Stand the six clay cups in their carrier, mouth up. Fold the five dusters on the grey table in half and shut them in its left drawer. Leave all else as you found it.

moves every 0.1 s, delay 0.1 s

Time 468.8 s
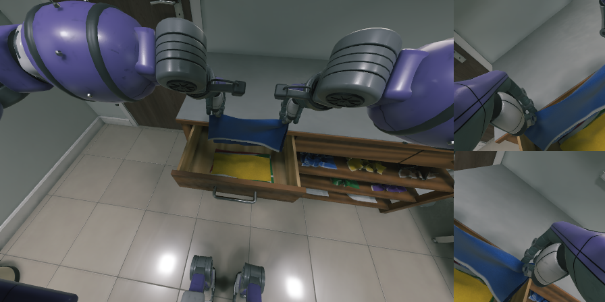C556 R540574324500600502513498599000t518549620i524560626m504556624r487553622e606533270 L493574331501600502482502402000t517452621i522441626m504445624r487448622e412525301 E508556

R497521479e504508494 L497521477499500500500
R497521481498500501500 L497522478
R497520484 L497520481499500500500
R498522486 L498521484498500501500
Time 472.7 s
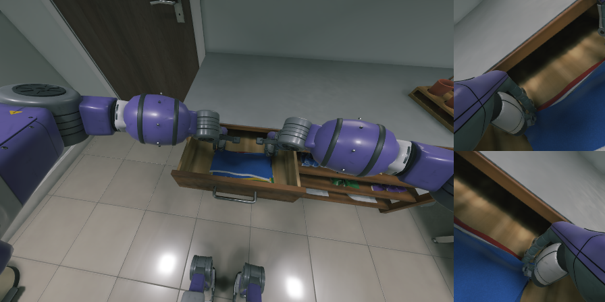C556 R541624331498599484512516598000t518549620i524560626m504556624r487553622e599553271 L494624337498599485482485403000t517452621i522441626m504445624r487448622e421547302 E508556

hold
hold
Rt501515492i496482493m500495498r500501500 Lt501483492i498518493m500504498r500499500
Rt499501499i497492497m500502500r500507500 Lt499498499i498508497m500498500r500493500
Rt498484503i498503499m500509501r500511500 Lt498516503i499496499m500490501r500486500
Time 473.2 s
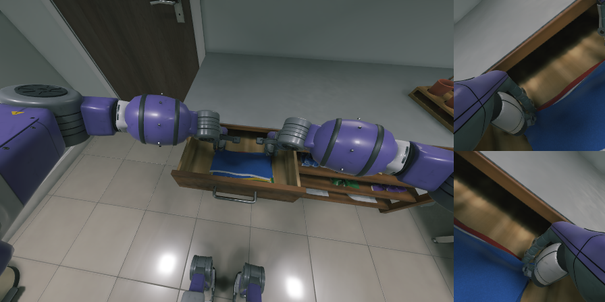C556 R541624332498599485512515598000t517549620i523560626m504555624r487553622e599553271 L494624337498599485482485403000t517452621i522441626m504445624r487448622e422547302 E508556

Rt498478505i499507500m500512502r501508499 Lt498522504i499492500m500488502r500489500
Rt499477504i499508500m500511501r500509500 Lt499523503i500491500m500490501r500491500
Rt499489501i500505500m500505500 L500500501t499511501i500495500m500496500
Rt500497500m500501500 Lt500503500m500499500
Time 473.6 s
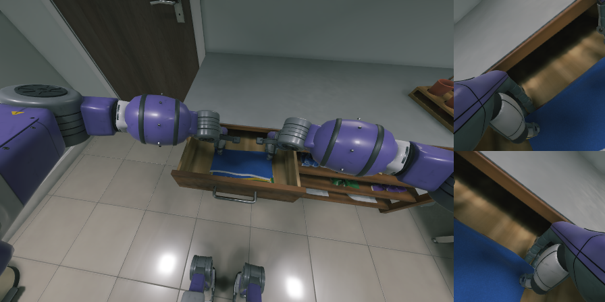C556 R541625332498599485512515598023t515529624i521566625m504567625r488564621e599553271 L494624337498599485482485403023t515471624i521434626m504434625r487434622e422547302 E508556

hold
Lt500499500
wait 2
R500494498502500499500 L500495498501500500500
R499489496504500499500 L499489496503500500500
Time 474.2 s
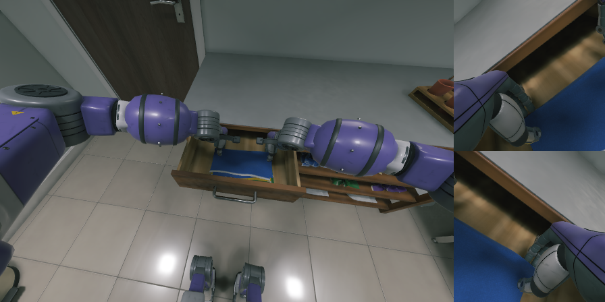C556 R541624332498599485512515598027t515526624i521568625m504568625r487568622e599553271 L494624338498599485482485403027t515474624i521433625m504432625r487432622e422547302 E508556

R499486494504500499500 L499485495505500499500
R500485494504500500500 L500485495505500499500
R500484495504500500500 L500484496504500499500
R499483496504500499500 L499483496504500500500e495491500
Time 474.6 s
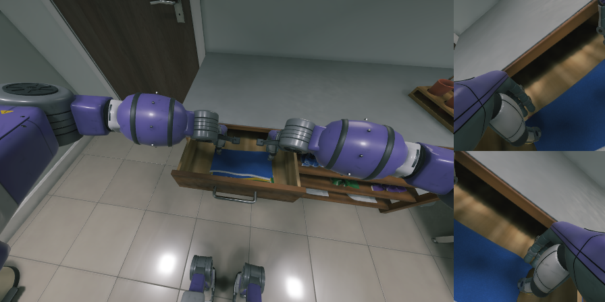C556 R541619330499600490513510599027t515526624i521568625m504568625r487568622e601552269 L494619336499600491482491402027t515474624i521433625m504432625r487432622e419545301 E508556

R499481495504500499500 L499482496504500500500e495490500
R499480495504500500500 L499481496504500499500e495490500
R499480495504500500500 L499480496503500499500e494492499
R499480495503500499500 L499480496503500499500e495493499
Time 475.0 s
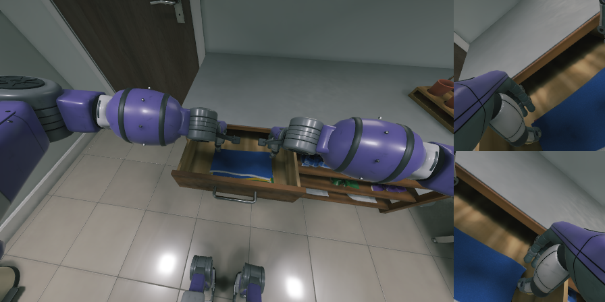C556 R541612328499600497513503599027t515526624i521568625m504568625r487568622e603550268 L494612335499600497482497402027t515474624i521433625m504432625r487432622e417542301 E508556

R500487497502500499500 L500487497502500500500
R500495499 L500495499
hold
hold
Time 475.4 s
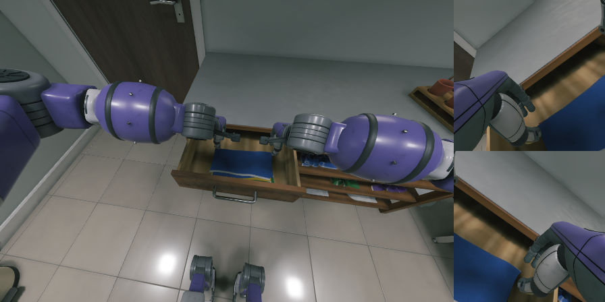C556 R540606327500600500513500599027t515526624i521568625m504568625r487568622e605548268 L493606334500600500482500402027t515474624i521433625m504432625r487432622e415540301 E508556

R499498501e499503498 L501497500e498508496
R499490501e497512491 L501490501e496520489
R500481501501500500500e494516485 L500482501501500500500e496524483
R501475500e492514483 L499475501e498520480
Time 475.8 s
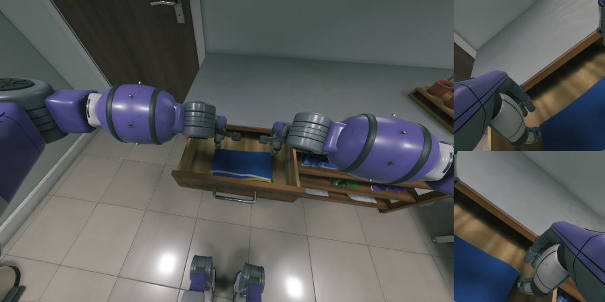C556 R540605327500600500512500599027t515526624i521568625m504568625r487568622e604552266 L494605334500600500482500402027t515474624i521433625m504432625r487432622e415545299 E508556

R500472500e489510485 L500471500e502515481
R500475500e488506487 L500474500e505510482
R500478500e487503487 L500478500e507508482
R500484500e485503486 L500484500e508508480
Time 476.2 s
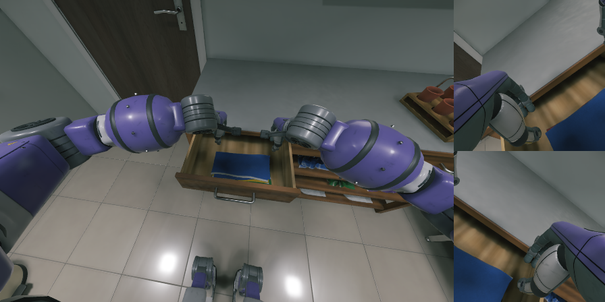C556 R541603330500600501513499599027t515526624i521568625m504568625r487568622e600565262 L494603337500600501482501402027t515474624i521433625m504432625r487432622e416561294 E508556

R500491499e483508485 L500491499e510512479
R500500498499500500500e486512488 L500500499499500500500e509515483
Re493509494 L500503499
hold
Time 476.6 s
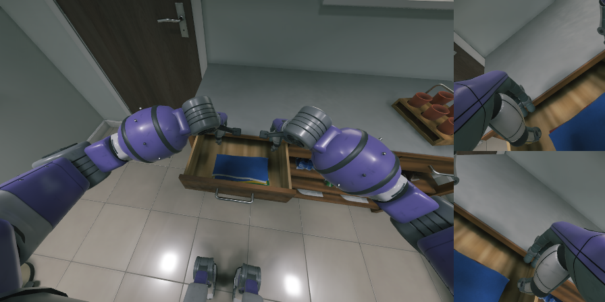C556 R541607332500600500513500599027t515526624i521568625m504568625r487568622e594576259 L494607339500600500482500402027t515474624i521433625m504432625r487432622e420573288 E508556

hold
hold
R509497497501499500500t500499500i500501500m500501500r500502500 L498504489502499498500
R518496494503499500500t500497500i500503500m500503500r500503500 L497509479503499497500
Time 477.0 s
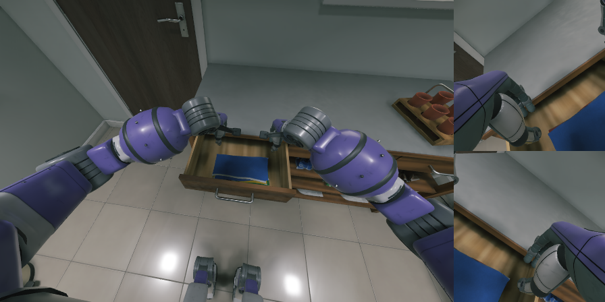C556 R541607332500600500513500599027t515526624i521568625m504568625r487568622e594576259 L494607338500600500482500402027t515474624i521433625m504432625r487432622e420574288 E508556

R523495492503499500500r500503500 L497512474503500496500
R523495492503499500500t500497500m500502500r500502500 L497511474502500496500t500501500i500499500m500499500r500499500
R523495492503499500500t500497500i500502500m500502500r500502500 L497512475502499496500
R523496492503499499500t500497500i500503500m500503500r500503500 L498511476503499496500
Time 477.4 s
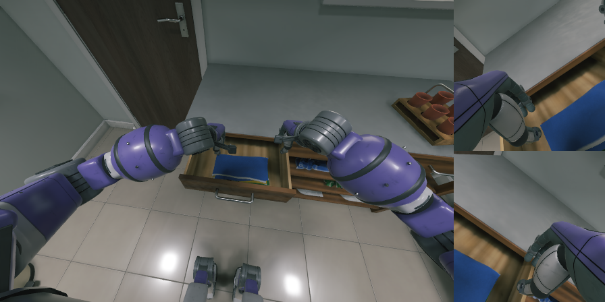C556 R550605329500600504511496599032t515523624i521571625m504571625r487571622e601574252 L493611329505600504483504402027t515474624i521432625m504432625r487432622e415577281 E508556

R523495492503499499500t500497500m500503500r500503500 L498511475503499496500
R523495492503499500500i500502500 L498511475502500496500
R523495492503499500500t500497500i500503500m500503500r500503500 L498511476502500496500e489504483
R523496492502499500500 L499510478503499496500t500501500i500499500m500499500r500499500e490503483
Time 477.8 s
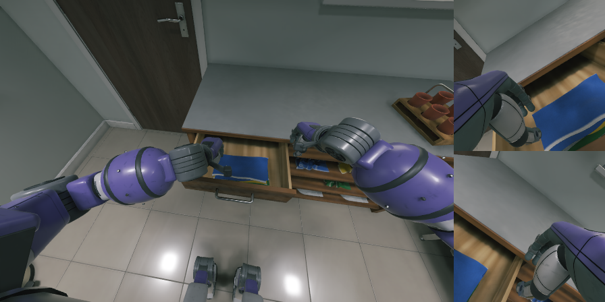C556 R559603326501600508509492599039t515520624i521574625m504574625r487574622e609569243 L492616319511599507484509402028t515475624i521432625m504432625r487431622e410580272 E508556

R523496492502499500500t500497500i500503500m500503500r500503500 L499509478503499496500e491504482
R523496492503499500500 L499509478503500496500e492504481
R523496492503499499500t500497500i500503500m500503500r500503500 L500510476505500496500e491505479
R523495493503500499500 L501508476507500495500
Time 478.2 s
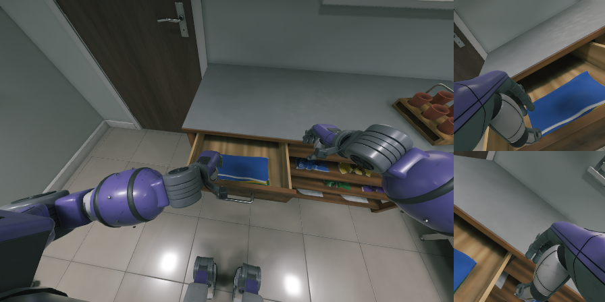C556 R569602322500599512508488599045t515517624i521577625m504577625r487578622e616561234 L492620309517598512486514402030t515476624i521431625m504431625r487430622e406582264 E508556

R522496492503500500500t500496500i500503500m500503500r500503500 L503507475508501495500
R523496492503499500500t500498500 L504507475509501495500
R523496492503499500500t501496500i500503500m500503500r500503500 L505508476509501495500
R524496492503499500500t501498500 L506508477509501495500
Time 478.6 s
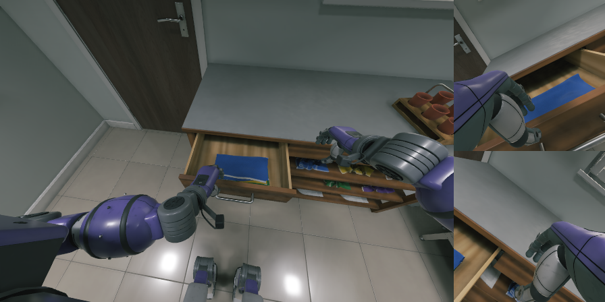C556 R578600319501599517507483598052t514514624i521580625m504580625r487581622e621551226 L493623300524594523487526404030t515476624i521431625m504431625r487430622e403584254 E508556

R523496492503499500500t500496500i500504500m500504500r500504500 L507508482509501495500
R522495493 L507509486509501496500
R514497496501500500500t500498500 L506512489509501497500e504505488
L506514491510500498500e506506490
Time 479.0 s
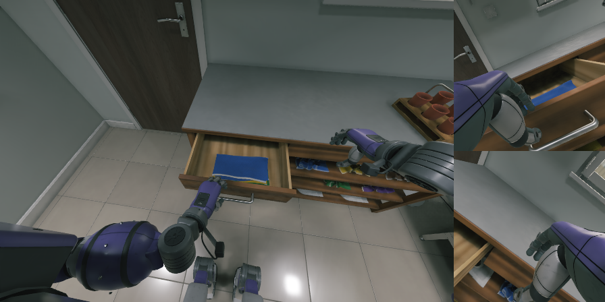C556 R588598316501598520506480598059t515510624i521584625m504584625r487585622e624538219 L496626292530589534487539409030t515476624i521431625m504431625r487430622e403586245 E508556

L507517493510500498500
L507517494509500498500
L506518495509500499500
L505517496509500499500
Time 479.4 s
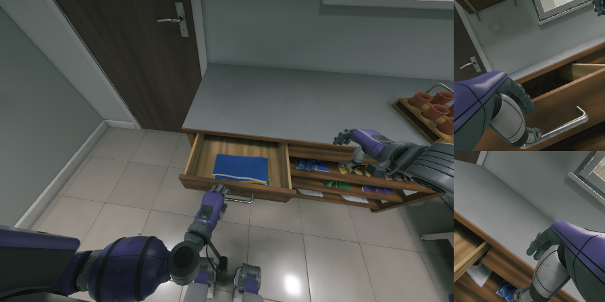C556 R589598316501598521506479598060t515509624i521585625m504585625r487585622e625537219 L499632289533582546488552415030t515476624i521431625m504431625r487430622e407590241 E508556

L505516499506500499500
L505514502
L506513506
L505513508
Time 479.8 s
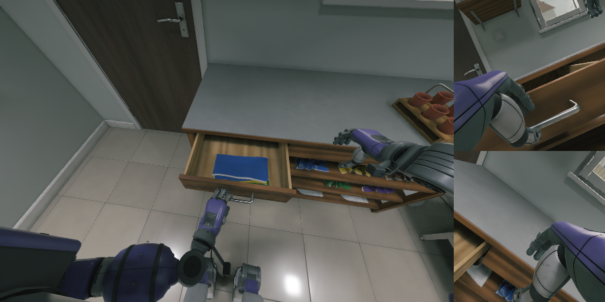C556 R589598316501598521506479598060t515509624i521585625m504585625r487585622e625537219 L502639289534578553489560420030t515476624i521431625m504431625r487430622e411593239 E508556

L505512511
L505510512
L503506508
hold
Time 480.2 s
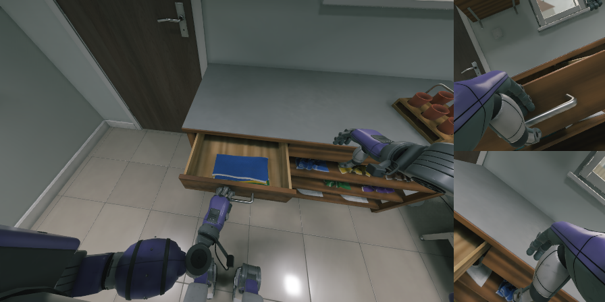C556 R589598316501598521506479598060t515509624i521585625m504585625r487585622e625537219 L504644293534578553489559420030t515476624i521431625m504431625r487430622e415595240 E508556

hold
R500500500 Lt500495500i500504500m500504500r500506500
hold
Li500504500m500504500r500506500
